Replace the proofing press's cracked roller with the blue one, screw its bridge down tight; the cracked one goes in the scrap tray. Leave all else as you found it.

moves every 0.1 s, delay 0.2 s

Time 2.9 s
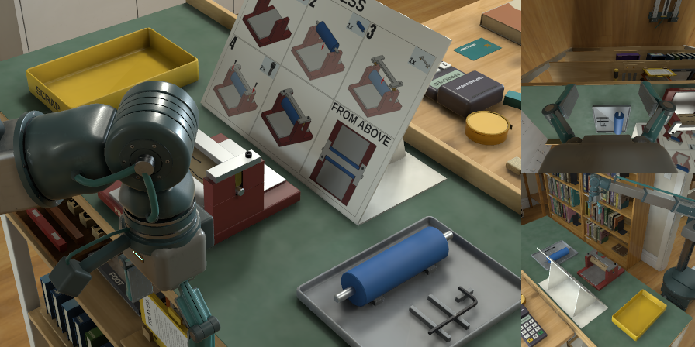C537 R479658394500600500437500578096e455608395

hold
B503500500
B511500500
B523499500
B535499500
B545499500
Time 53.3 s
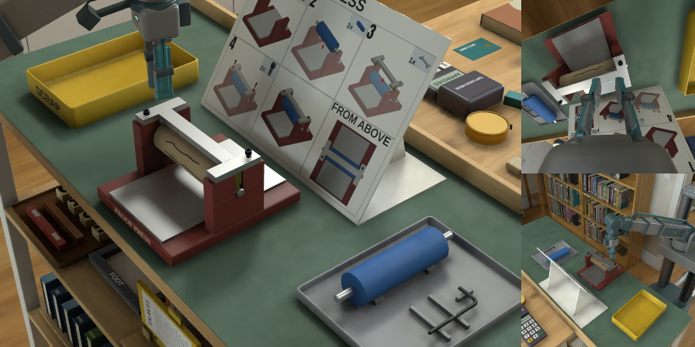C537 R464662517500600499470501595024e443614507

R490523508501545500500
R494521505500535500500
R497518502500521500500
R499515500500511500476
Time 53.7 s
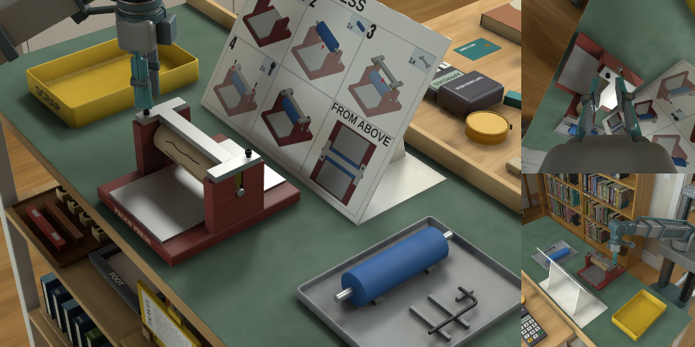C537 R459669520500600500526500597024e438620510

hold
R500505500
hold
hold
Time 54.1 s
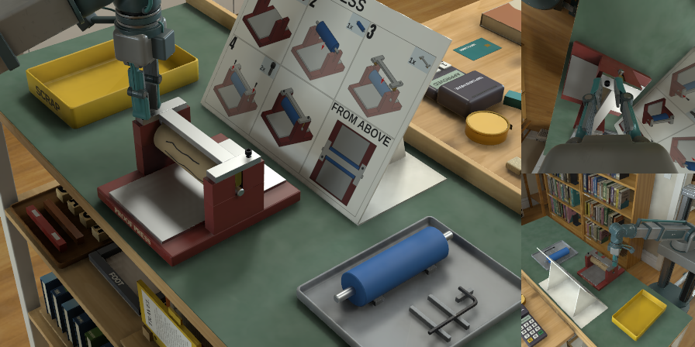C537 R458674520500600500539500592014e437625510

hold
hold
hold
R501500501500476500500
R500500500501453500500
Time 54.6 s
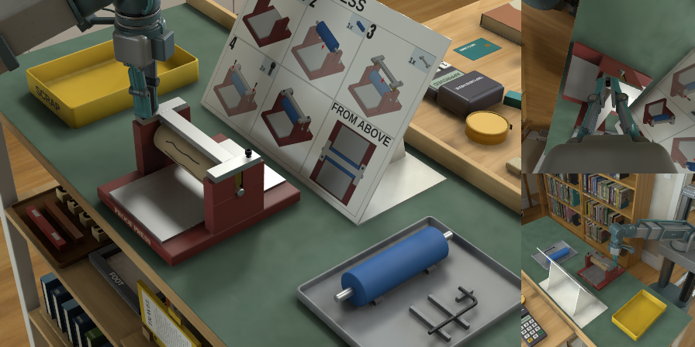C537 R458674520500600500539500592008e437625510

R500500500501434500500
R500500500500428500500
R500500500500426500500
R500500500500426500500
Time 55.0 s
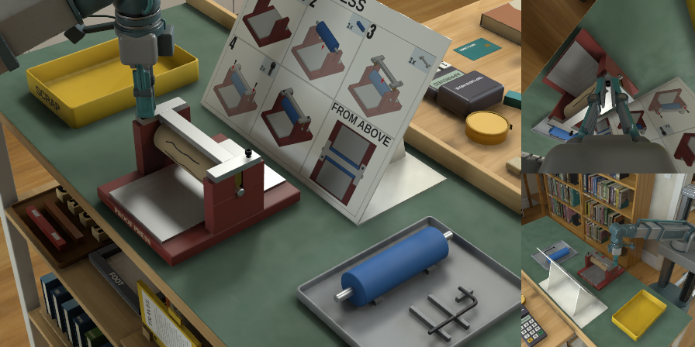C537 R458674520500600500491500600008e437625510

R500500500500425500500
R500500500500425500500
R500500500500425500500
R500500500500426500500
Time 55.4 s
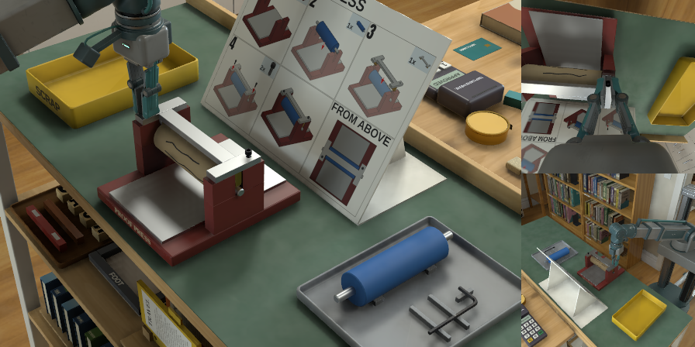C537 R458674520500600500420500560008e437625510

R500500500500426500500
R500500500500425500500
R500500500500425500500
R500500500500425500500
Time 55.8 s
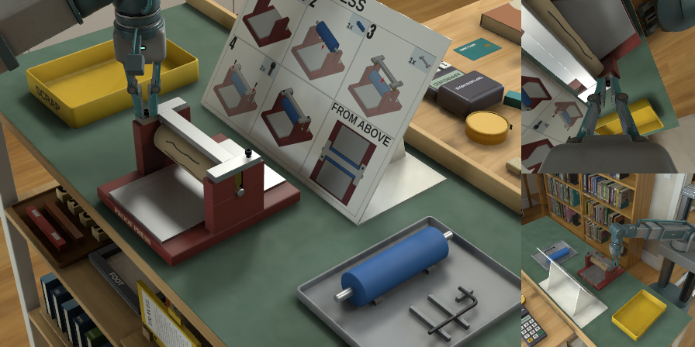C537 R458674520500600500402500481008e437625510

R501500500500426500500
R501500500500426500500
R501500500500425500500
R501500500500429500500
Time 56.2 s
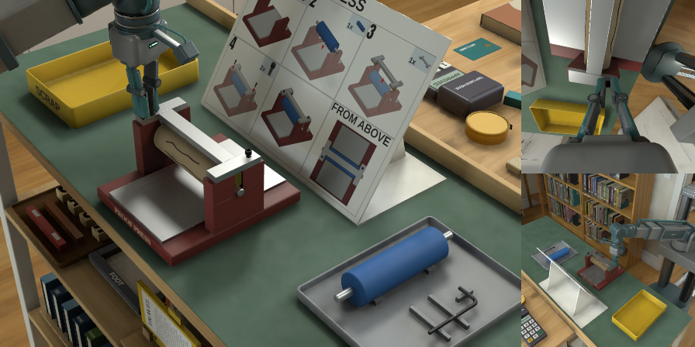C537 R458674520500600500448500414008e437625510

R501500500500448500500
R501500500500471500510
R501500500500489500508
hold
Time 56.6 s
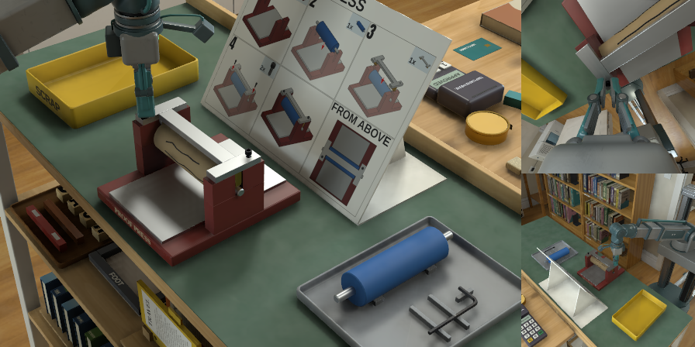C537 R458674520500600500517500401008e437625510

hold
hold
hold
R500500500500523500500
R500500500500547500500
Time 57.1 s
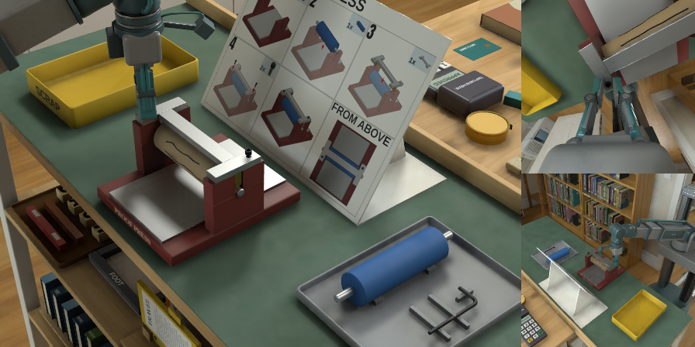C537 R458674520500600500522500403016e437625510

R500500500500565500500
R500500500500572500500
R500500500500574500500
R500500500500575500500
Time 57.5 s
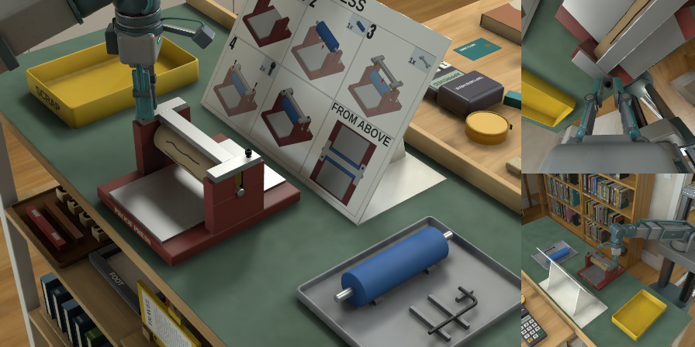C537 R458674520500600500484500401016e437625510

R500500500500575500500
R499500500500574500500
R499500500500574500500
R500500500500574500500
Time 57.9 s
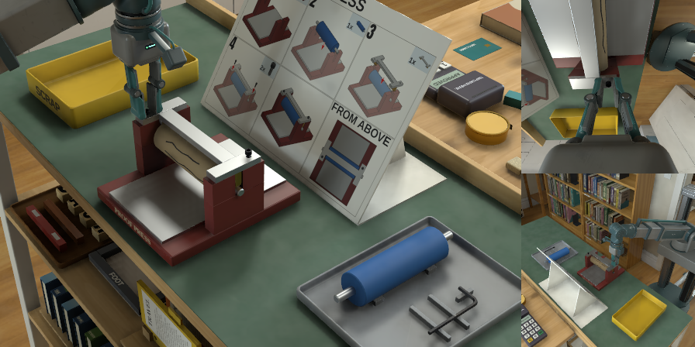C537 R458674520500600500416500446016e437625510

R500500500500575500500
R500500500500575500500
R500500500500575500500
R500500500500575500500
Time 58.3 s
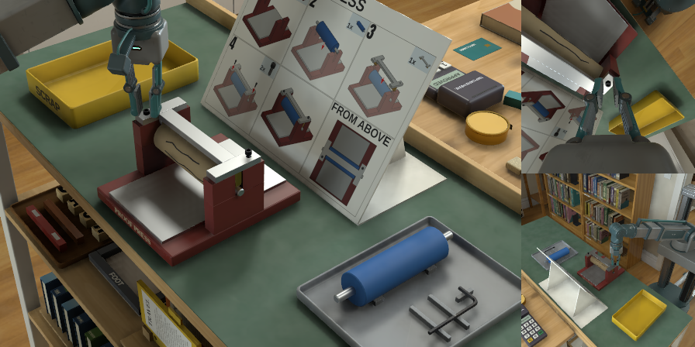C537 R458674520500600500403500525016e437625510

R500500500500575500500
R500500500500574500500
R500500500500574500500
R500500500500574500500
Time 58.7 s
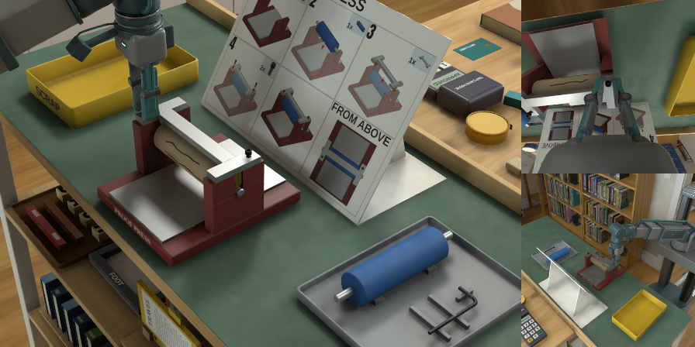C537 R458674520500600500455500589016e437625510

R500500500500575500500
R500500500500575500500
R500500500500575500500
R500500500500575500500
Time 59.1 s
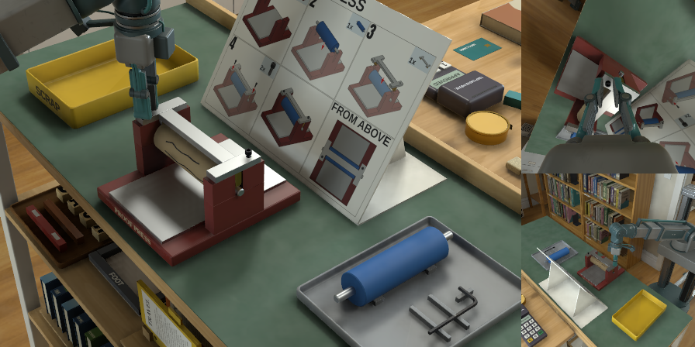C537 R458674520500600500535500594016e437625510

R500500500500575500500
R500500500500574500500
R500500500500574500500
R500500500500574500500
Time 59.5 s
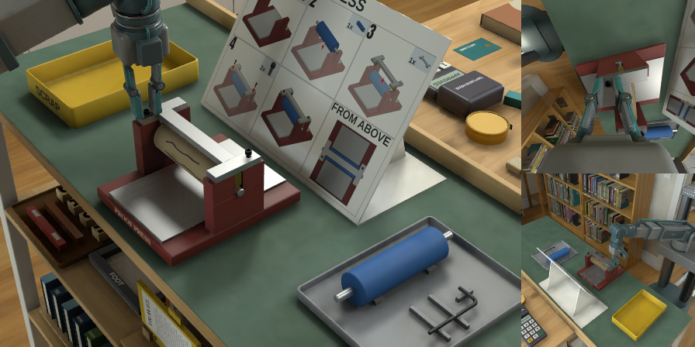C537 R458674520500600500593500536016e437625510

R500500500500575500500
R500500500500571500500
R500500500500552500500
hold
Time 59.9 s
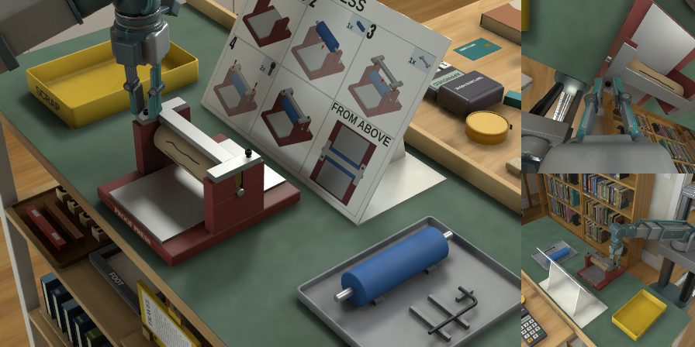C537 R458674520500600500589500455016e437625510

hold
R500500500500503500484
hold
hold
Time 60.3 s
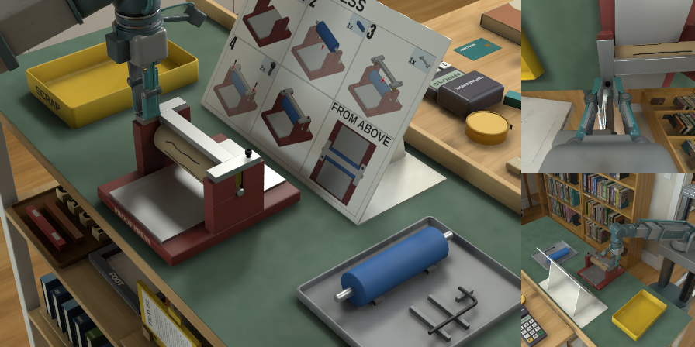C537 R458674520500600500561500421016e437625510

hold
hold
hold
hold
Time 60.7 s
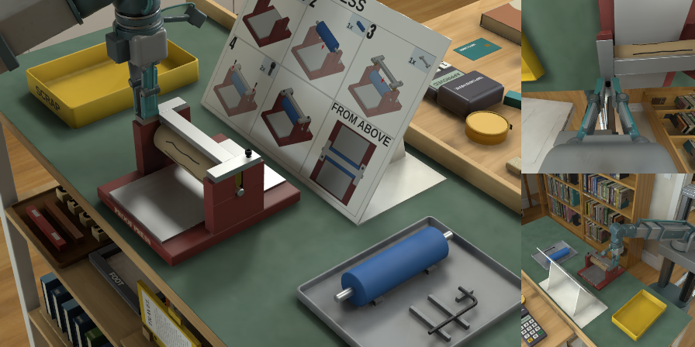C537 R458674520500600500560500420009e437625510

hold
R500500500500477500500
R500500500500454500500
R500500500500435500500
R500500500500428500500
R500500500500426500500
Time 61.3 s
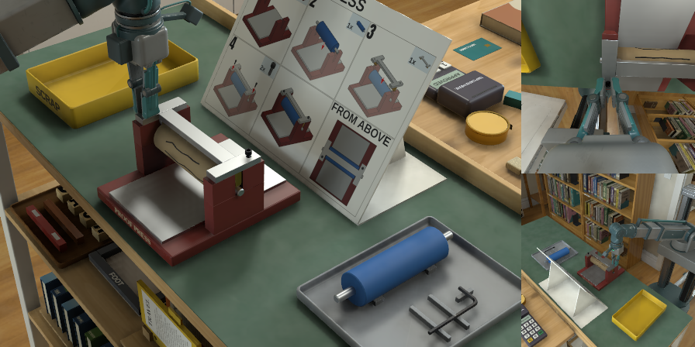C537 R458674520500600500575500434009e437625510

R500500500500425500500
R500500500501425500500
R500500500501425500500
R500500500500426500500
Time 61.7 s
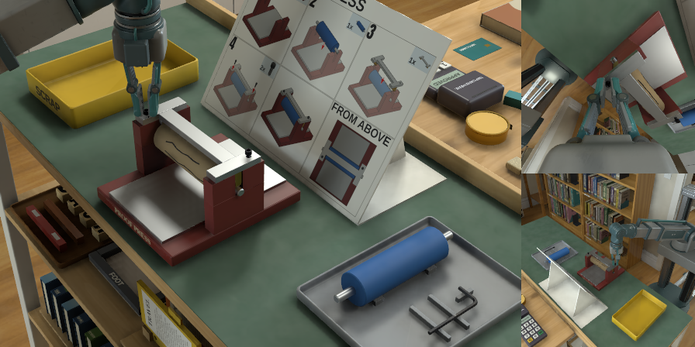C537 R458674520500600500600500509009e437625510

R501500500500426500500
R501500500500426500500
R501500500500425500500
R501500500500425500500
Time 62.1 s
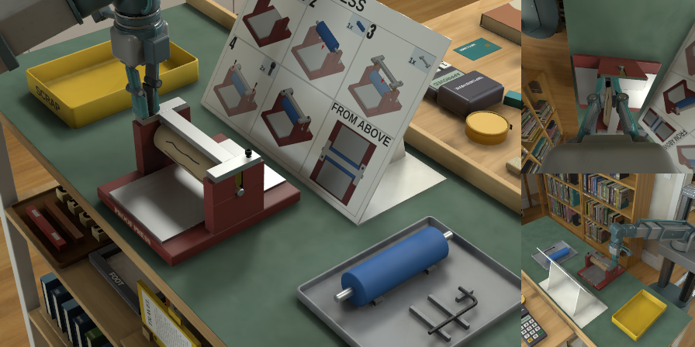C537 R458674520500600500560500580009e437625510

R501500500500425500500
R501500500500425500500
R501500500500425500500
R501500500500426500500
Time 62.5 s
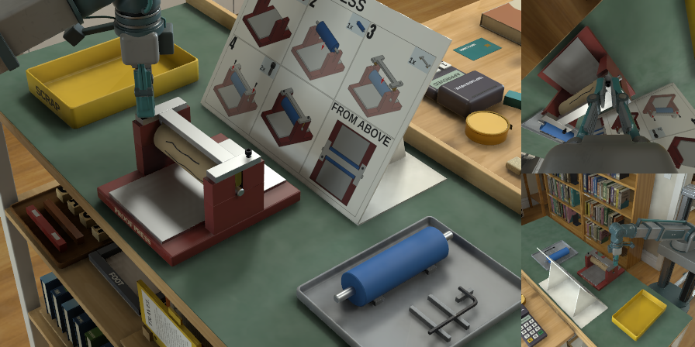C537 R458674520500600500481500598009e437625510

R501500500500426500500
R501500500500426500500
R501500500500425500500
R500500500500425500500
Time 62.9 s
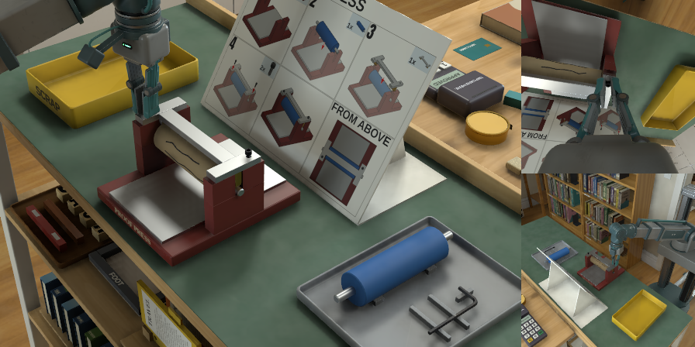C537 R458674520500600499414500552009e437625510

R500500500500425500500
R500500500500425500500
R500500500500425500500
R500500500500426500500
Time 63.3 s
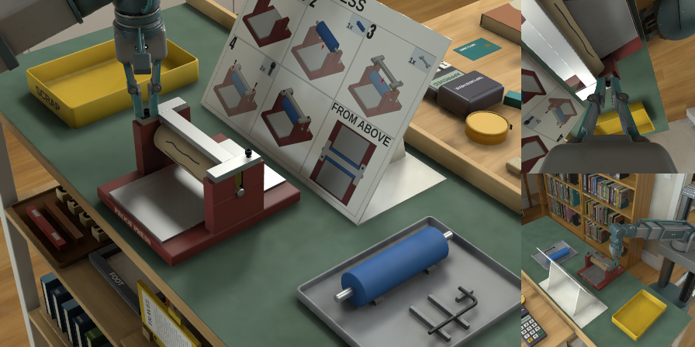C537 R458673520500600499404500471009e437625510

R500500500500426500500
R500500500500426500500
R500500500500429500500
R500500500500448500500
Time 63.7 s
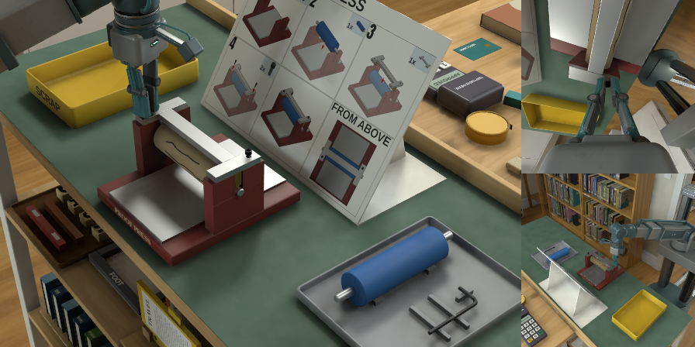C537 R458673520501600500457500410009e437625510

R500500500500471500510
R500500500500489500507
hold
hold
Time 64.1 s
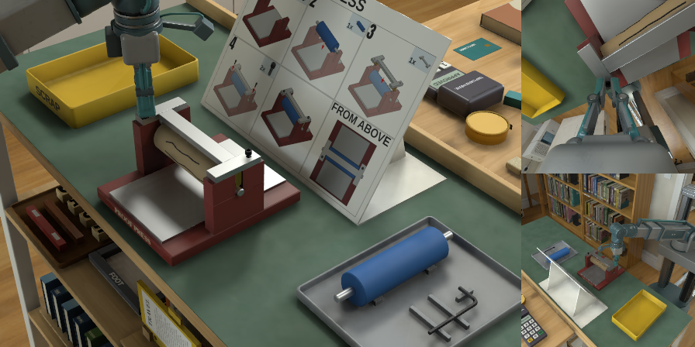C537 R458673520501600500520500402009e436625510

hold
hold
R500500500500523500500
R500500500500546500500
R500500500500565500500
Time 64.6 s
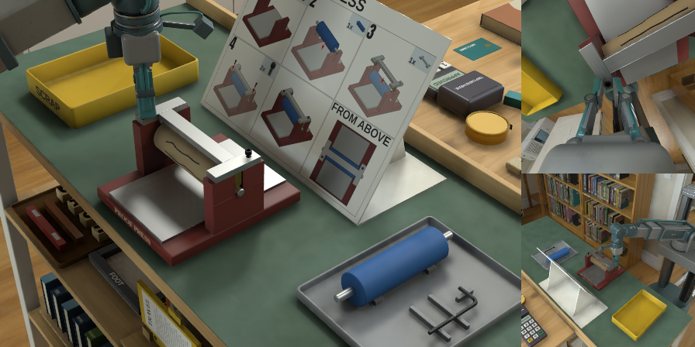C537 R458673520501600500522500402016e436625510

R500500500500572500500
R500500500500574500500
R500500500500574500500
R500500500500575500500
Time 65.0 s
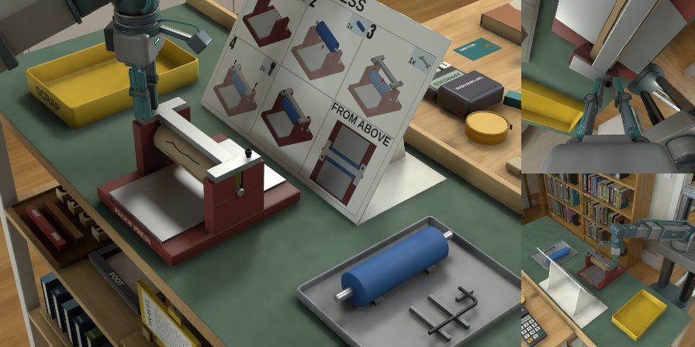C537 R458673520501600500464500407016e437625510

R500500500500575500500
R500500500500575500500
R500500500500574500500
R500500500500574500500
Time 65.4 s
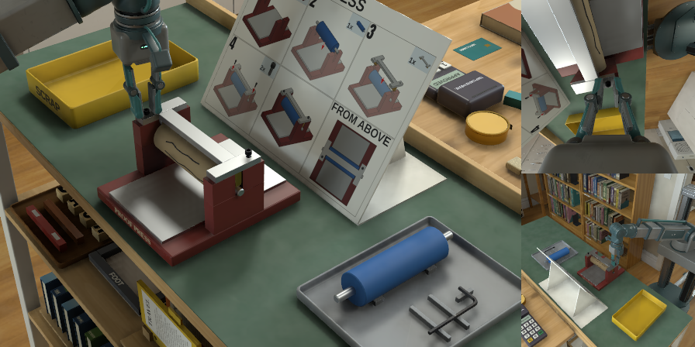C537 R458673520500600499407500464016e437625510

R500500500500575500500
R500500500500575500500
R500500500500575500500
R500500500500574500500
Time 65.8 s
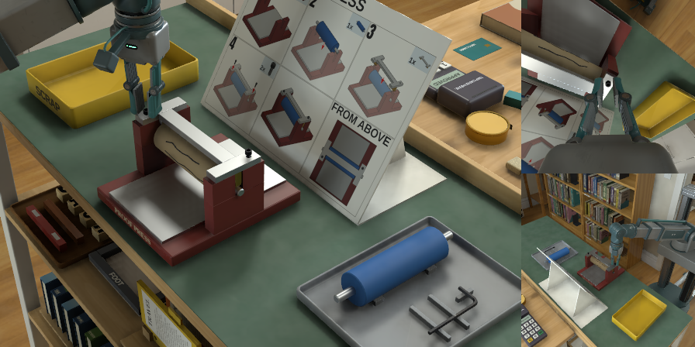C537 R458673520500600499411500545016e437625510

R500500500500574500500
R500500500500575500500
R500500500500575500500
R500500500500575500500
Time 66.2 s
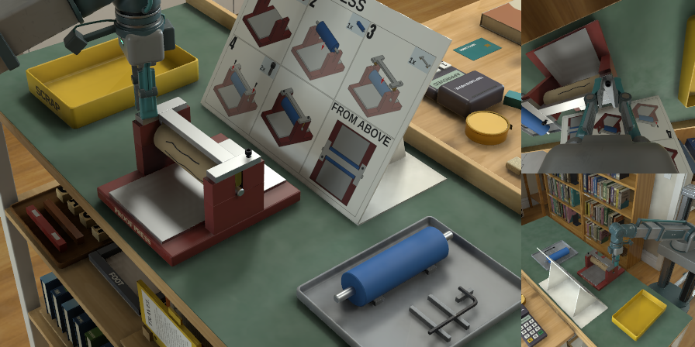C537 R458673520500600500474500596016e437625510

R500500500500574500500
R500500500500575500500
R500500500500575500500
R500500500500575500500
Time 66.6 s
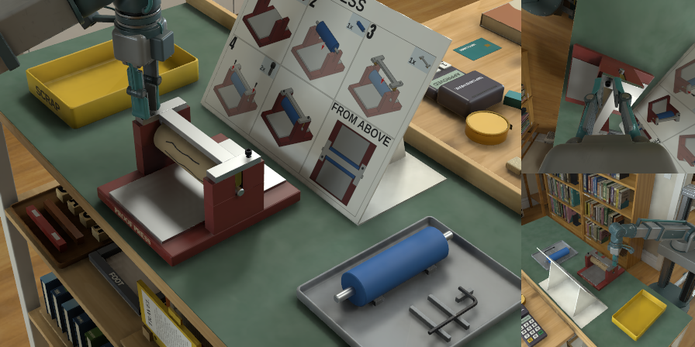C537 R458673520499600500554500584016e437625510

R500500500500574500500
R500500500500574500500
R500500500500575500500
R500500500500575500500
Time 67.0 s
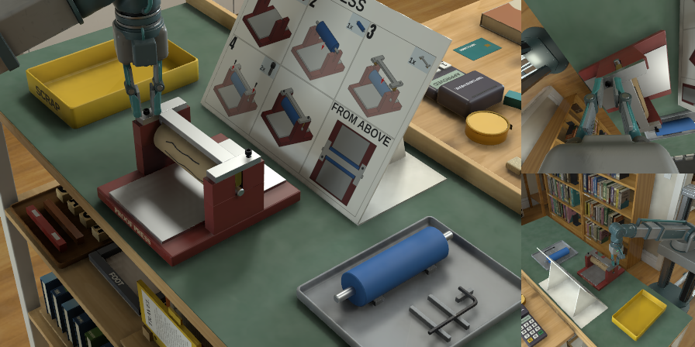C537 R458673520500600500599500516016e437625510

R500500500500571500500
R500500500500551500500
R500500500499529500500
hold
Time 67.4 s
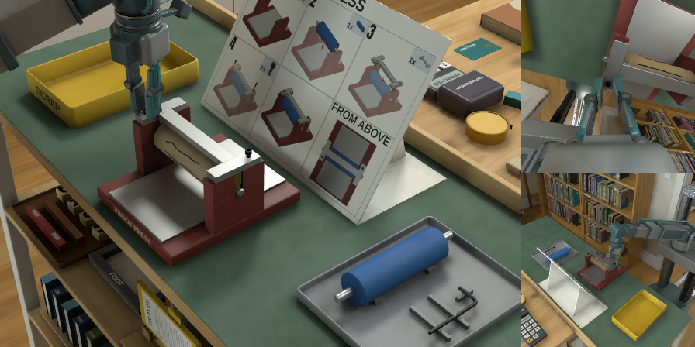C537 R458673520500600501578500438016e437625510

R500500500500503500484
hold
hold
hold
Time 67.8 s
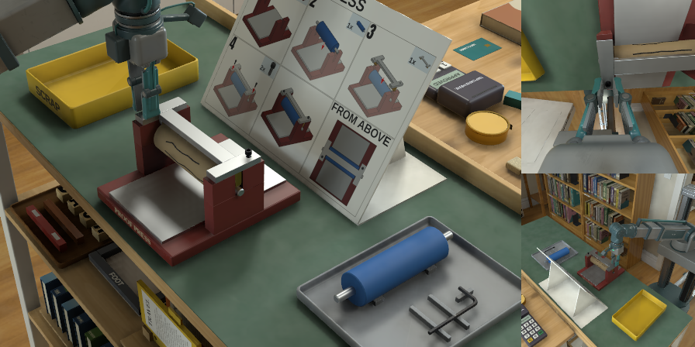C537 R458673520500600500560500420016e437625510

hold
hold
hold
hold
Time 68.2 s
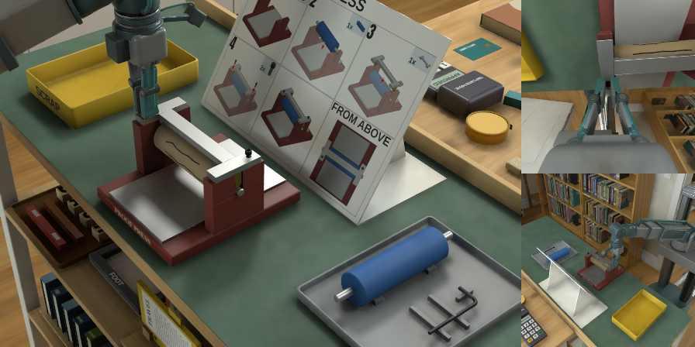C537 R458673520500600501560500420008e437625510

R500500500500477500500
R500500500500454500500
R500500500500435500500
R500500500500428500500
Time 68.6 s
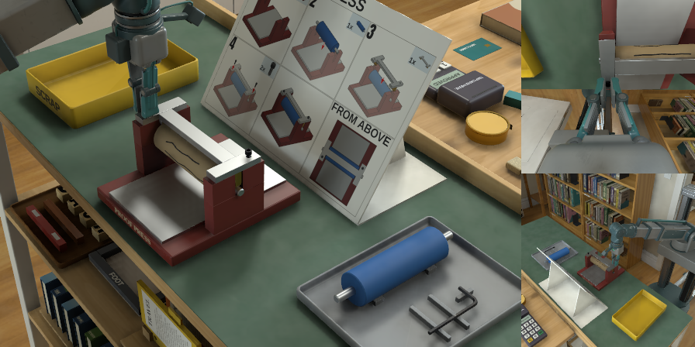C537 R458673520500600501569500428008e437625510

R500500500500426500500
R500500500500426500500
R500500500500426500500
R500500500500425500500
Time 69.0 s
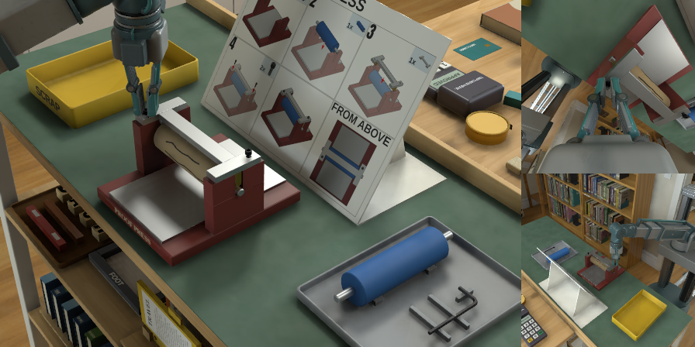C537 R458673520500600500600500498008e437625510

R500500500500425500500
R500500500500425500500
R500500500500425500500
R501500500500425500500
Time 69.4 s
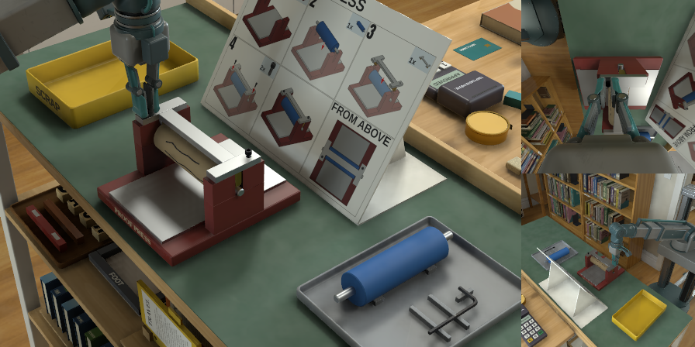C537 R458673520500600500568500573008e437625510

R501500500500426500500
R501500500500426500500
R501500500500426500500
R501500500500425500500
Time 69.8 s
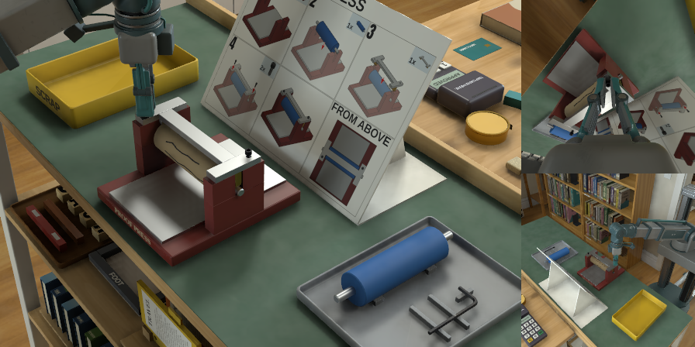C537 R458673520500600500491500600008e437625510

R501500500500425500500
R501500500500425500500
R500500500500425500500
R500500500500425500500
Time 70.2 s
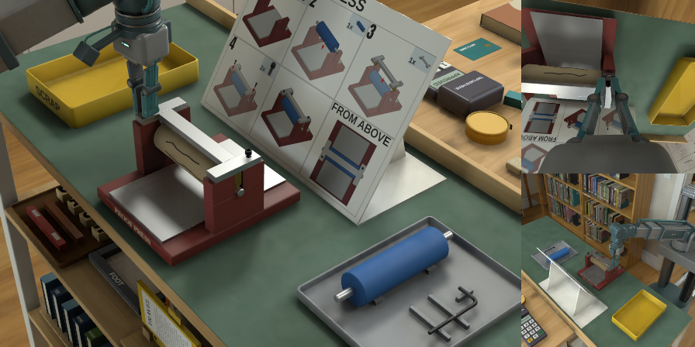C537 R458673520500600500420500560008e437625510

R500500500500426500500
R500500500500426500500
R500500500500426500500
R500500500500425500500
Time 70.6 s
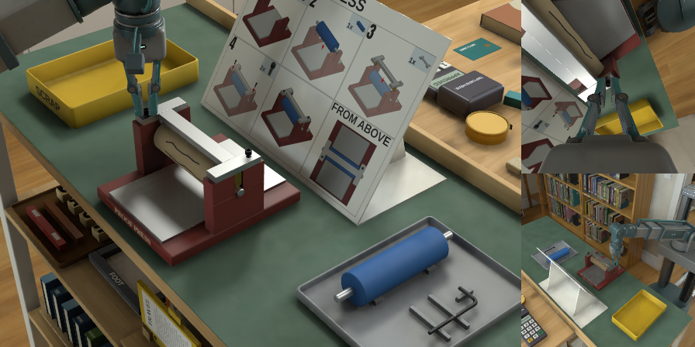C537 R458673520500600499402500481008e437624510

R500500500500425500500
R500500500500425500500
R500500500500425500500
R500500500500429500500
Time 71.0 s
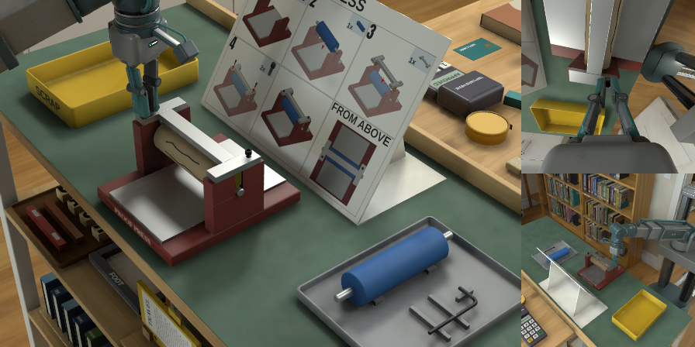C537 R458673520500600500448500414008e437624510

R500500500500449500500
R500500500500471500510
R500500500500489500508
hold
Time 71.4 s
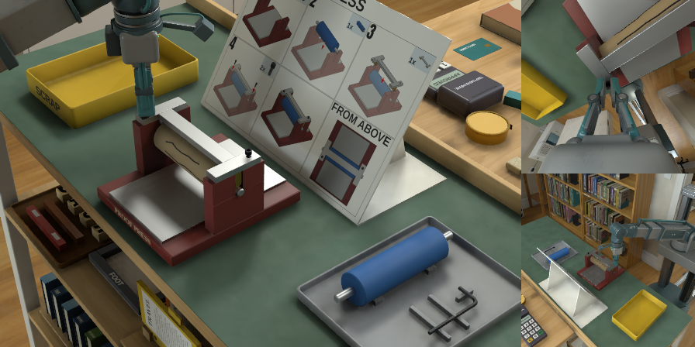C537 R458673520501600500517500401008e437624510

hold
hold
hold
R500500500500523500500
R500500500500546500500
